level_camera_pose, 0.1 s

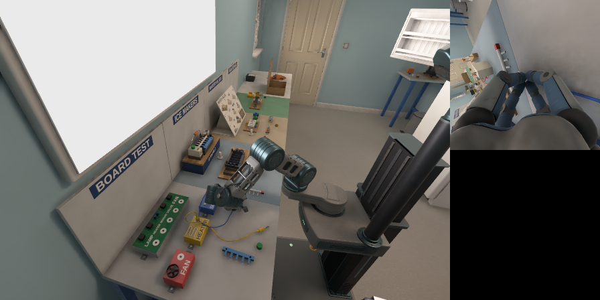R 89 793 705, 45 71 54, -86 50 7, 4, tips 0 -9 159, 14 0 160, 0 14 159, -11 0 159. Base. Camera 824, 1 57 82, 100 -2 0
R522698426545571554414550507004t500500500i500500500m500500500r500500500 B500500500

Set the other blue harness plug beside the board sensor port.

R522695426545571554414550507000t500505497i491500496m500491496r509500496
